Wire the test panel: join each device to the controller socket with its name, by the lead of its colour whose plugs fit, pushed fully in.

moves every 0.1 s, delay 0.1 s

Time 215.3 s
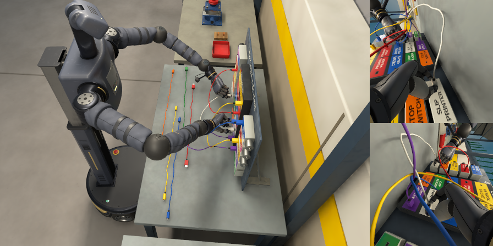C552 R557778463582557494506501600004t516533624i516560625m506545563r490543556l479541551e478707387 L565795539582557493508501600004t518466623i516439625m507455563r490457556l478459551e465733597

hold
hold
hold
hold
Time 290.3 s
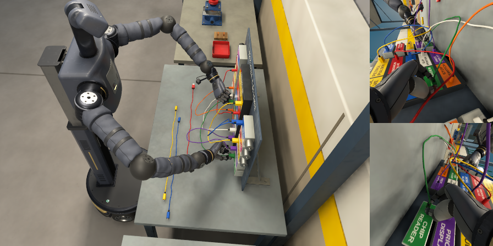C552 R556795435587549496501505600004t517534624i516561626m506545563r490543556l478542551e466720374 L562778512578561487516501599004t517466624i516439625m506455563r490457556l478458551e479709586

R513501499500506496500e497512501 L515503500501493497500
R513502499499506493500 L515505500500493495500
R514502497498503492500e505501505 L515505502500497493500
R514503494498497491500e501505503 L512507504500503492500
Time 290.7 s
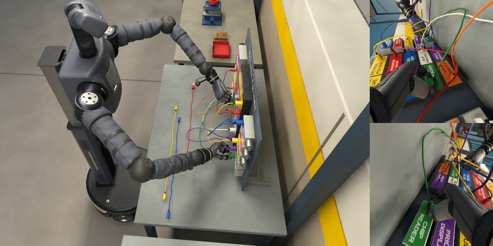C552 R556795435589545490509505599004t517534624i516561626m506545563r490543556l478542551e464724374 L564778511581558493509500600004t517466624i515439625m506455563r490457556l478458551e479710586

R514502493499495495500 L509505504500505495500
R515500494500498502500 L511503504501503502500
R515499495500500505500 L512502504501500505500
hold
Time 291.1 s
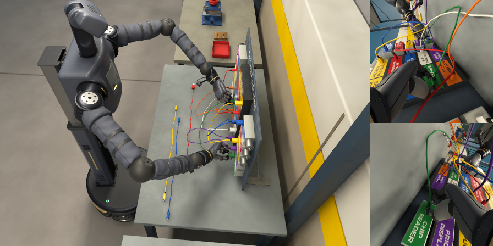C552 R557795435590543495503506600003t517535624i516561626m506545563r490543556l478542551e464724374 L565778511582556488515499599004t517466624i515439625m506455563r490457556l478458551e478714586

L511503503
R514500495500502499500
hold
hold
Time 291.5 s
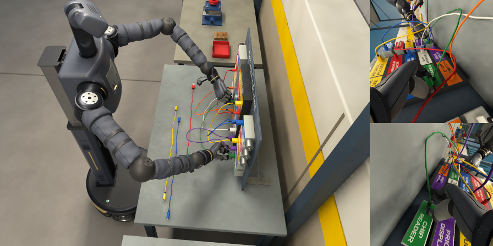C552 R557795435590544495503506600003t517535624i516562626m506545563r490543556l478542551e465724374 L565778511581557488515499599004t517466624i515439625m506455563r490457556l478458551e479712586

Lt504467484m500500499
hold
L510504503
Lt502470486i506531485
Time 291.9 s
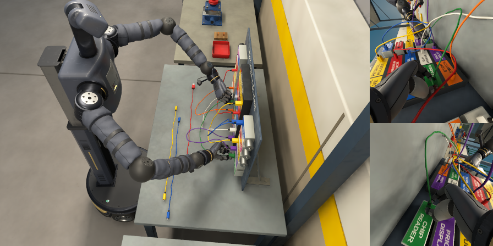C552 R557795435590544495503506600003t517535624i516562626m506545563r490543556l478542551e465724374 L565778511581557488515499599004t518466624i515439625m506455562r490457556l478458551e479712586

L506502502t501486495i503515495
L500500501t500501500i500499500
L497500500t500502500i499499500
L497501499500499501500t500503500i499498500
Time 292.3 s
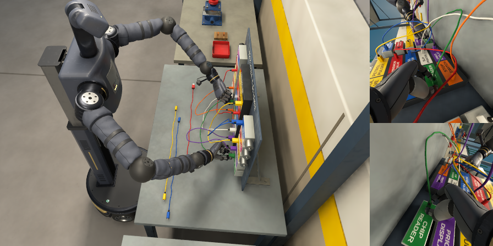C552 R557795435590544495503506600003t517535624i516562626m506545563r490543556l478542551e464724374 L564777512582557489514499599007t518467624i516436626m506455562r489457556l478458551e479711586

L494504498500498501500t500503500i500498500
L489507499500496501500
L488509499499496501500t500503500m500500502r500501502l500501502
L490507499499497501500t499503501m500502507r501503503l500501504
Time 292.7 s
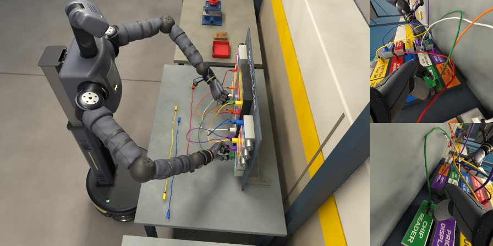C552 R557795435590544495503506600003t518535624i516562626m506545563r490543556l478542551e464724374 L559778512582557492510499600011t517470624i515434626m506455562r490457556l478458551e477711589

L495506499t498502501m500502508r500501505l500501503
L500504498500499500500m500500503r500501503l501501505
Lm500501504r500500502
Lr500500502l501501503
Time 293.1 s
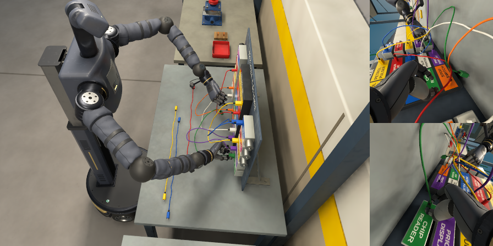C552 R557795435590544495503506600003t518535624i516562626m506545563r490543556l478542551e464724374 L556780511582557494507500600013t516473625i515434626m506456569r490459561l478460557e475714591

Lr500500502l500500502
Lm500500502r500500502
Lm500499502r500500502
L505503499r500500502
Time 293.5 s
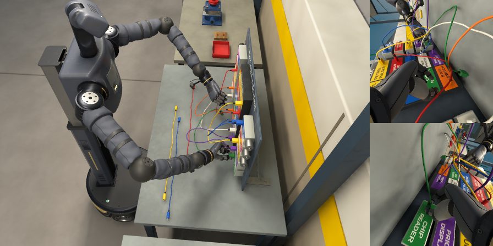C552 R557795435590544495503506600003t518535624i516562626m506545563r490543556l478542551e464724374 L556780511582557494507500600012t516473625i515434626m507458573r490459563l478460559e475714591

L506504498r500500502
L506504498
hold
hold
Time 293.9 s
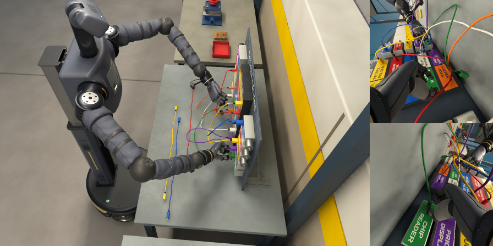C552 R557795435590544495503506600003t518535624i516562626m506545563r490543556l478542551e464724374 L558780511582557494507500600012t516473625i515434626m507457574r490459565l478460559e475715591

hold
Lt499494500i500506500
hold
Lt500494500i500506500
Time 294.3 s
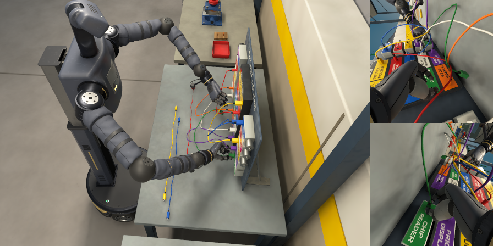C552 R557795435590544495503506600003t518535624i516562626m506545563r490543556l478542551e464724374 L558780511582557494507500600008t515470625i515437626m507457574r490459566l478460559e476715591

Lt500494500i500506500
Lt500494500i501506500
Lt500494500i501507500
Lt500494499i501506499
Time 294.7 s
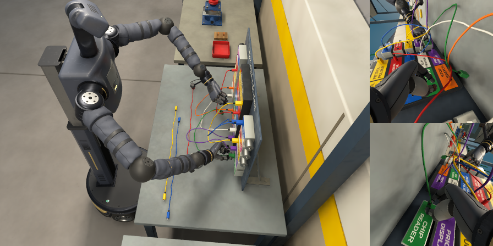C552 R557795435590544495503506600003t518535624i516562626m506545563r490543556l478542551e464724374 L558780511582557494507500600000t515463625i516444626m507457574r490459566l478460559e476715591

hold
Lt500492497i501508497m500500498r500500499l501500499
L504500499t501495498i501506498m500500497r500500497l501500497
L506499499m500500497
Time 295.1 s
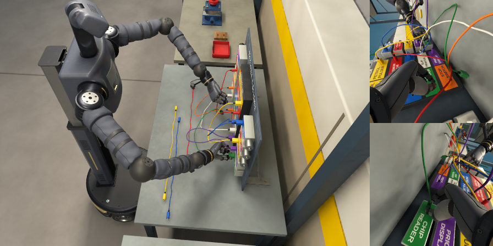C552 R557795435590544495503506600003t518535624i516562626m506545563r490543556l478542551e464724374 L558780511582557494507500600000t515459624i516448625m507457573r490459565l479460559e476715591

L510500500m500500497r500500497l500500498
L514501501t500495499r500499498l500500498
L516500501t500496499i501504499m500499498
L516500501
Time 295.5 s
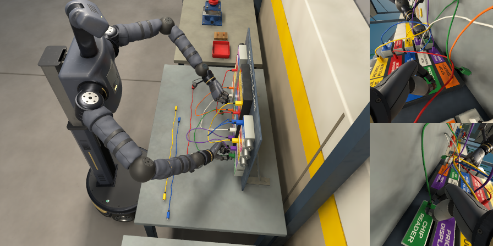C552 R557795435590544495503506600003t518535624i516562626m506545563r490543556l478542551e464724374 L561779512582557494507500600000t515459624i517448625m507457569r490459561l479460555e477713589

L515501500m500500499r500500499
L513502500
L508502500
hold
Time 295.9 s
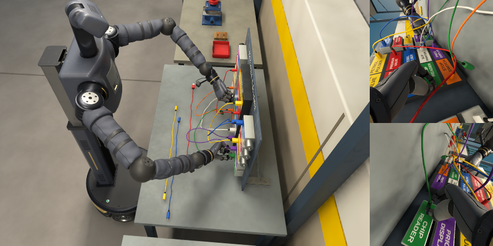C552 R557795435590544495503506600003t518535624i516562626m506545563r490543556l478542551e464724374 L565778512582557494507500600000t515459624i517448626m507456568r490459561l479460555e478712586

hold
R509499497 L501502499
R505499499 L499502499t500499499i500501499m500500501r500500501l500500501
R504499499 L494502498500499500500t500506500i499494500m500500504r500500502l500500502
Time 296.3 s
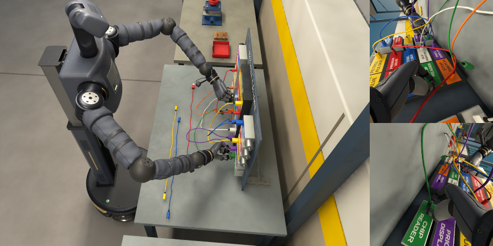C552 R557795435590544495503506600003t517535624i516562626m506545563r490543556l478542551e464724374 L565778512582557494507500600000t515459624i517448626m507456568r490459560l479460555e478712587

L488501497500497500500t500511500i498488500m500500506r500499503l500500503
L482500492500494500500t500511500i498488500r500500503
L479500487500490500500i499493500l500500502
R505499499 L475502484500486501500
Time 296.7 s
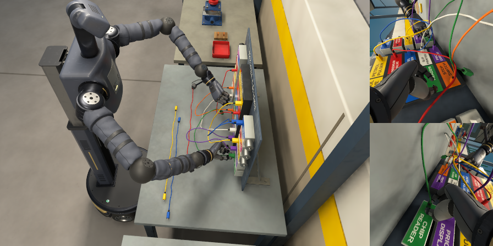C552 R557795435590544494504506600003t517534624i516561626m506545563r490543556l478542551e464724374 L559778510582557499501500600008t515470624i515437625m507456574r490459564l478460558e477713589

L471504483500483501500r500501501
L467506485500482500500r500501501l501500501
L466507488500481500500r500501501
L468508489500481500500e504520484
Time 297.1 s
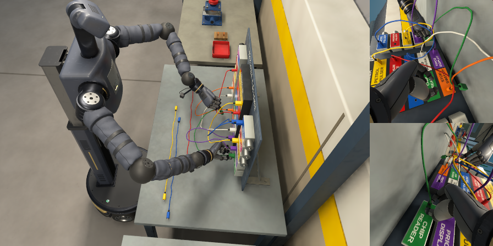C552 R557795435590544494504506600003t517534624i516561626m506545563r490543556l478542551e464724374 L546780504579558519476500597010t515471624i515436625m507456574r490460565l479461559e476721588

L471509490501481500500t500499500
L476508491501483500500
L481507493500485500500
L488505496500489500500
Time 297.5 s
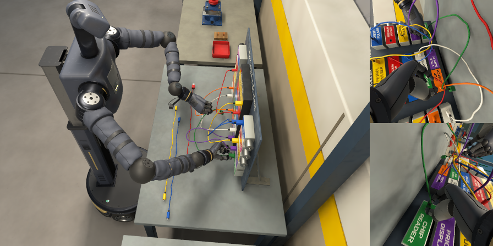C552 R557795435590544494504506600003t517534624i516561626m506545563r490543556l478542551e464724374 L534783500572558539452500588010t515471624i515436625m507456574r490460566l479460559e477729581

L493503498501494500500
L497502499501497500500
hold
L501501500500499500500
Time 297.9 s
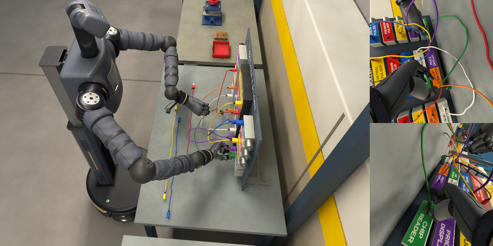C552 R557795435590544494504506600003t517534624i516561626m506545563r490543556l478542551e464724374 L530784500568557545445500583009t515471624i515436625m507456574r490460566l479460559e478734576

hold
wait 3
L500500501
L499499501
hold
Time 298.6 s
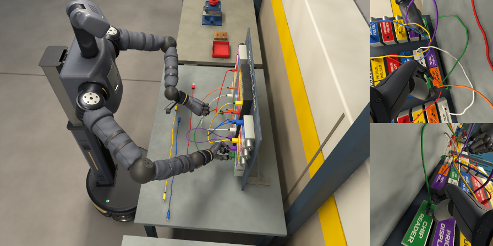C552 R557795435590544494504506600003t517534624i516561626m506545563r490543556l478542551e464724374 L530784500568557546444500583009t515471624i515436625m507456574r490460566l479460559e478734576

hold
hold
L501503500
L501506500
L500510500
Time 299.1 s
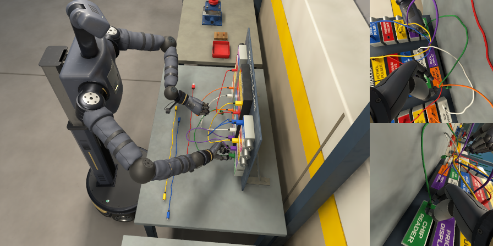C552 R557795435590544494504506600003t517534624i516561626m506545563r490543556l478542551e464724374 L530784500568557546444500583009t515471624i515436625m507456574r490460566l479460559e478734576

L500513500
L500515500
L501515500
L501512500
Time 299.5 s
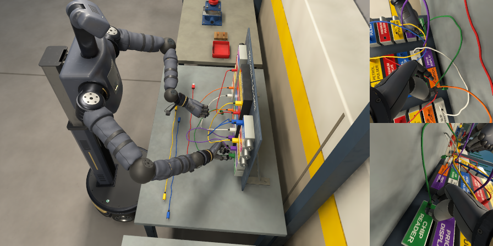C552 R557795435590544494504506600003t517534624i516561626m506545563r490543556l478542551e464724374 L530789500568557546444500583009t515471624i515436625m507456574r490460566l479460559e477737575

L501508500
hold
Le502498498
L501501500
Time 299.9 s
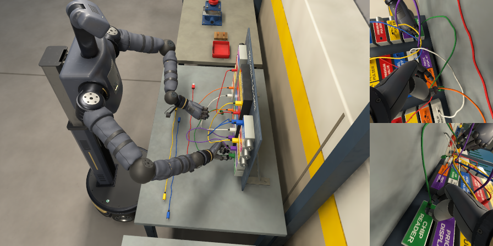C552 R557795435590544494504506600003t517534624i516561626m506545563r490543556l478542551e464724374 L530792500568557546444500583009t515471624i515436625m507456574r490460566l479460559e476738575

hold
hold
hold
Lt500496500i500504500
hold
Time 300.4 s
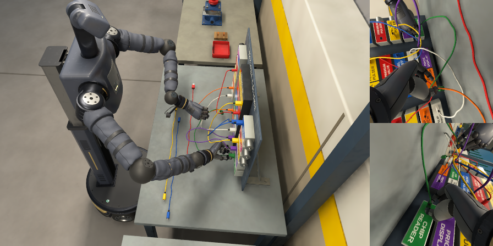C552 R557795435590544494504506600003t517534624i516561626m506545563r490543556l478542551e464724374 L530793500568557546444500583009t515470624i515436626m507456574r490460566l479460559e477738574

Li500505500
Lt500497500i501505500
Lt500497500i501505500
Lt500497500i501505500
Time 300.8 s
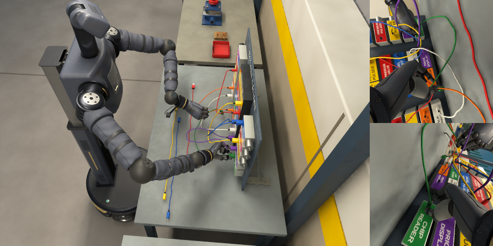C552 R557795435590544494504506600003t517534624i516561626m506545563r490543556l478542551e464724374 L530793500568557546444500583002t515466624i516442626m507456574r490460566l479460559e477738574

Lt499497500i500505500
Lt499497500i500506499
Lt500496500i501506498
Lt500495500i501506498
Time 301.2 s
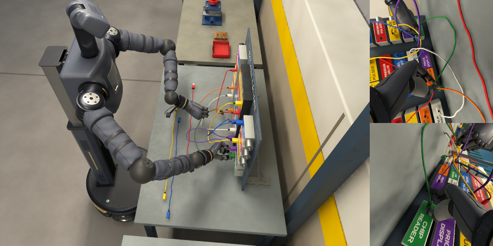C552 R557795435590544494504506600003t517534624i516561626m506545563r490543556l478542551e464724374 L530793500568557546444500583000t515463624i516447626m507456574r490460566l479460559e477738574

Lt500495500i501505499
Lt500495500
Lt500493499i501506498
Lt500494499i500504499
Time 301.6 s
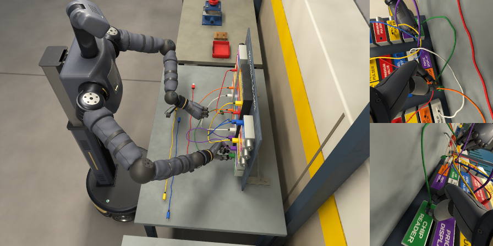C552 R557795435590544494504506600003t517534624i516561626m506545563r490543556l478542551e464724374 L530793500568557546444500583000t515461625i517446626m507456574r490460566l479460559e477738574

Lt501490497i502511497m500500499r500500499l500500499
Lt501485494i503517494m500500497r500500497l500500497
Lt502482493i504521492
Lt501482493m500500497r500500497l501500497
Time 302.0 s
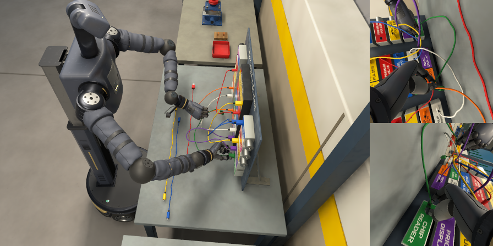C552 R557795435590544494504506600003t517534624i516561626m506545563r490543556l478542551e464724374 L530793500568557546444500583000t516459625i517447626m507456572r490460564l479460557e477738574

Lm500500497r500500497
Lm500500497r500500497l500499498
Lm500500497r500500497l500500498
Lm500500497r500500497l500500498
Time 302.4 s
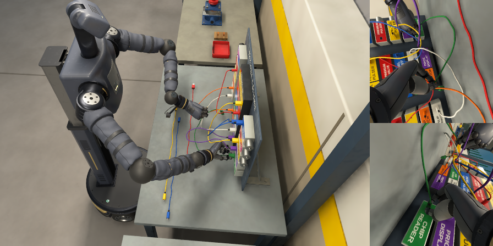C552 R557795435590544494504506600003t517534624i516561626m506545563r490543556l478542551e464724374 L530793500568557546444500583000t516459625i517449625m507456569r491460560l479460555e477738574

L501499501m500500497r500499498l500499498
L503497502m500500497r499499498l500499498
L506493505m500500497
L508489509m500499498r500499499l500499499
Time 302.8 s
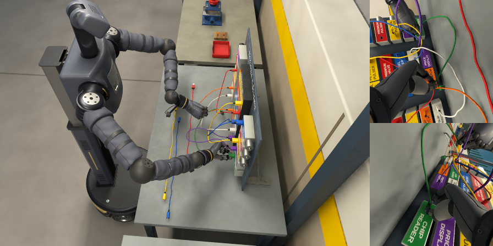C552 R557795435590544494504506600003t517534624i516561626m506545563r490543556l478542551e464724374 L530792501568557546444500583000t516459625i517449625m507456565r490459557l479459552e477737575

L510485510l500499499
L510482509m500499499r500498499
L509480507
L508478505e504483505
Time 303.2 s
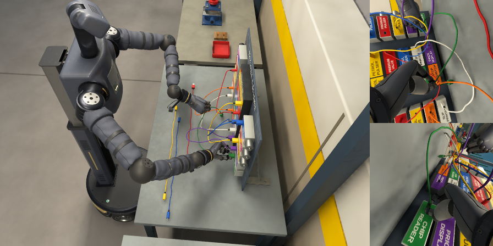C552 R557795435590544494504506600003t517534624i516561626m506545563r490543556l478542551e464724374 L534785505568557545444500583000t516459625i517449625m507455563r490458556l478458551e477733579

L507475502
L504474501
L502472501
L501471500
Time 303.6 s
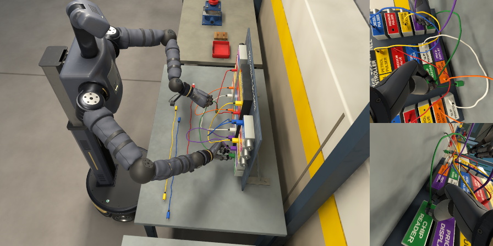C552 R557795435590544494504506600003t517534624i516561626m506545563r490543556l478542551e464724374 L536774506568557546444500583000t516459625i517449625m507455563r490457556l478458551e478727581

L500470498
L499472498e504483500
L499476498
L500484499
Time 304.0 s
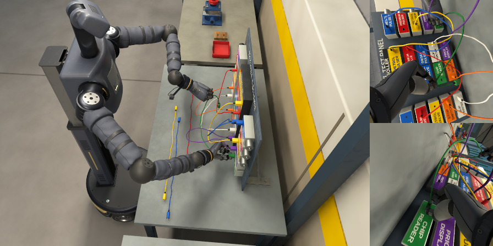C552 R557795435590544494504506600003t517534624i516561626m506545563r490543556l478542551e464724374 L535761505568557545444500583000t516459625i517449625m507455563r490457556l478458551e479720582

L500492499
L501496500
hold
L501500500
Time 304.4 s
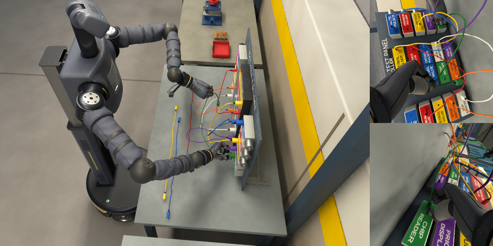C552 R557795435590544494504506600003t517534624i516561626m506545563r490543556l478542551e464724374 L535758505568557546444500583000t516459625i517449625m507455563r490457556l478458551e480718582

hold
hold
L499499500500499500500
L496497501500498500500
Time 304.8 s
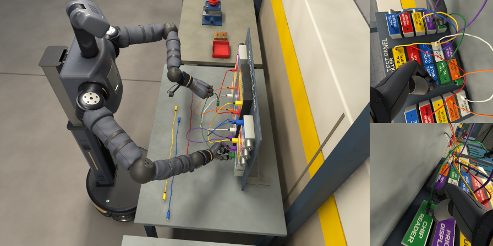C552 R557795435590544494504506600003t517534624i516561626m506545563r490543556l478542551e464724374 L535757505568557546444500583000t516459625i517449625m507455563r490457556l478458551e480717582

L491495501500496500500
L487494502500494500500
L483495503500492500500
L480497504500488500500
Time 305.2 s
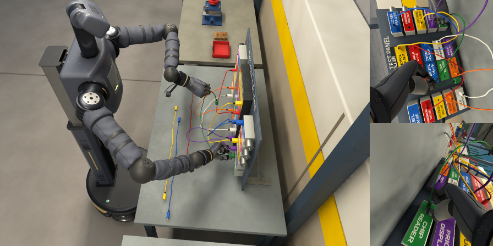C552 R557795435590544494504506600003t517534624i516561626m506545563r490543556l478542551e464724374 L530755506565557550439500579000t516459625i517449625m507455563r490457556l478458551e481718581

L478501504500485500500e507506482
L477504504500483501500e508506477
L477507505501482501500e507510475
L477508503501482501500e507508473
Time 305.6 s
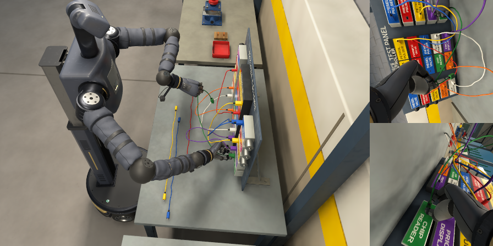C552 R557795435590544494504506600003t517534624i516561626m506545563r490543556l478542551e464724374 L520756508552558563423500564000t516459625i517449625m507455563r490457556l478458551e483720574

L478508500500485501500e515467470
L482506503500486500500e517436465
L486504507501486500500e511441468
L486508507501485501500e505459467
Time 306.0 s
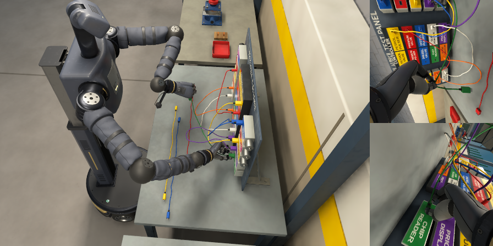C552 R557795435590544494504506600003t517534624i516561626m506545563r490543556l478542551e464724373 L510758510537557573411501545000t516459625i517449625m507455563r490457556l478458551e488709562

L484514506500485501500e503470467
L486519506500486500500e501487471
R505499499500500500500 L490521506500488500500e501499480
L493524505500490501500e501505484
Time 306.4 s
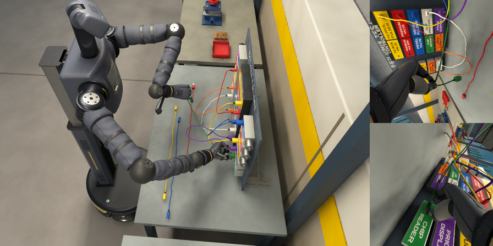C552 R557795435590544494503506600003t517534624i516561626m506545563r490543556l478542551e464724374 L503765513522557579404500526000t516459625i517449625m507455563r490457556l478458551e490696549

L496523505500493501500e501509490
L498518503500496500500e501511496
L499511502500498500500e500509497
L500506501
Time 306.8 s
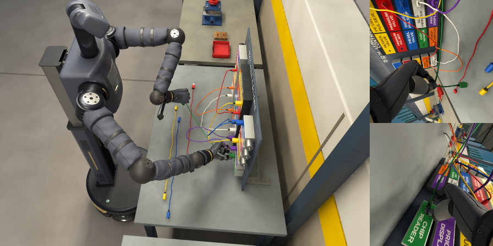C552 R557795435590544495503506600003t517534624i516561626m506545563r490543556l478542551e464724374 L501773514514557581402500517000t516459625i517449625m507455563r490457556l478458551e490700544

L501503501499499501500
hold
L501500500500500500500
hold
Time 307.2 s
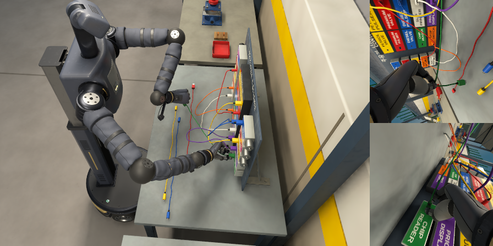C552 R557795435590544495503506600003t517534624i516561626m506545563r490543556l478542551e464724373 L501774515513558581401500516000t516459625i517449625m507455563r490457556l478458551e490701544

hold
hold
hold
hold
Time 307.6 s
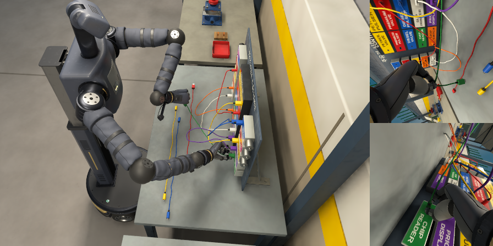C552 R557795435590544495503506600003t517534624i516561626m506545563r490543556l478542551e464724373 L501774515513557581401500516000t516459625i517449625m507455563r490457556l478458551e490701544

hold
hold
L501503499
L501506498
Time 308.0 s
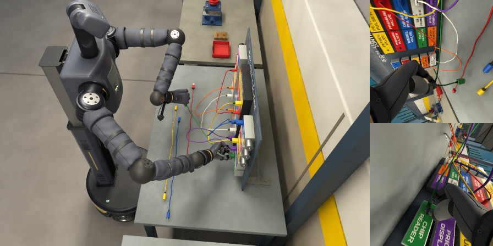C552 R557795435590544495503506600003t517534624i516561626m506545563r490543556l478542551e464724373 L501774515513557581401500516000t516459625i517449625m507455563r490457556l478458551e490701544

L501511496
L501515493
L500519488e499521490
L499521484e498524487
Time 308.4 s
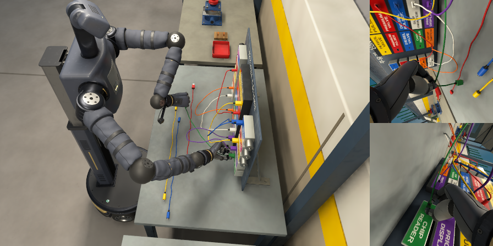C552 R557795435590544495503506600003t517534624i516561626m506545563r490543556l478542551e464724373 L500779512513557581401500516000t516459625i517449625m507455563r490457556l478458551e490704541

L499523481e496527483
L499524479t501481493e495526482
L499525479e494526483
L500525479e492528484
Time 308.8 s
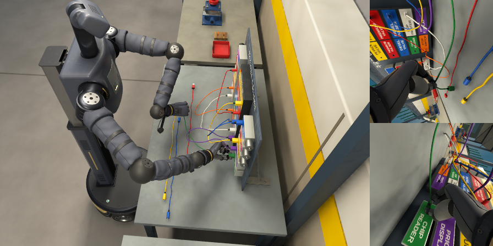C552 R557795435590544495503506600003t517534624i516561626m506545563r490543556l478542551e464724374 L500788504513557581401500516000t516459625i517449625m507455563r490457556l478458551e489715535

L500526480e490531486
L499526482e489530488
L499525484e489528492
L499522486e489526493
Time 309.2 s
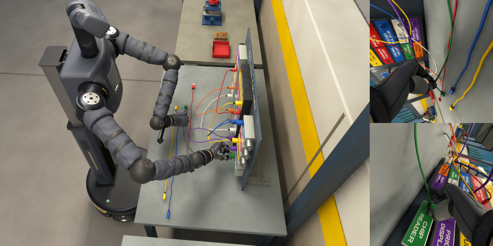C552 R557795435590544495503506600003t517534624i516561626m506545563r490543556l478542551e464724374 L499799496513557581401500516000t516459625i517449625m507455563r490457556l478458551e485728528

L500518490e489524496
L500515493e490521498
L501511495e493515500
L501507497e495510500
